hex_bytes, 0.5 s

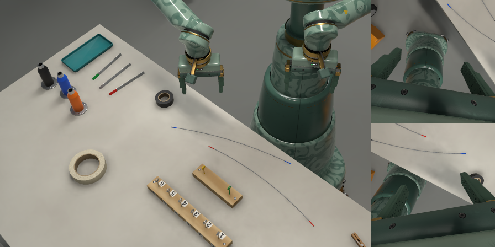R -61 1052 918, 0 100 0, -100 0 3, 95. L 234 1022 873, -3 100 -4, -99 -2 17, 110. Camera 1243, -8 80 60, 99 10 0

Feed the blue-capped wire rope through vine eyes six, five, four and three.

90C63C7E97FE7FC42D52981E7E484F678A53B9A000
